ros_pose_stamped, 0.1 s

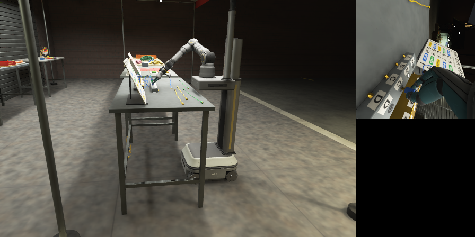R 522 -57 885, 67 -17 -72, 24 97 0, 3, tips 14 28 105, 14 50 106, 5 38 52. Base. Camera 621 1943 1203, -15 -94 -31, -99 15 2
pose: {position: {x: 0.5218, y: -0.0567, z: 0.8855}, orientation: {x: 0.113, y: 0.920, z: -0.048, w: 0.373}}
gripper: {position: 0.0026}
thumb: {thumb_x: 0.0145, thumb_y: 0.0285, thumb_z: 0.1048}
index: {index_x: 0.0136, index_y: 0.0498, index_z: 0.1058}
middle: {middle_x: 0.0053, middle_y: 0.0377, middle_z: 0.0522}
base: {forward: 0.0000, left: 0.0000, turn_left: 0.000}

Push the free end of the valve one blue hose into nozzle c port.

pose: {position: {x: 0.5214, y: -0.0567, z: 0.8813}, orientation: {x: 0.113, y: 0.920, z: -0.048, w: 0.373}}
gripper: {position: 0.0000}
thumb: {thumb_x: 0.0155, thumb_y: 0.0403, thumb_z: 0.1011}
index: {index_x: 0.0151, index_y: 0.0394, index_z: 0.1028}
middle: {middle_x: 0.0052, middle_y: 0.0377, middle_z: 0.0526}
base: {forward: 0.0000, left: 0.0001, turn_left: 0.000}
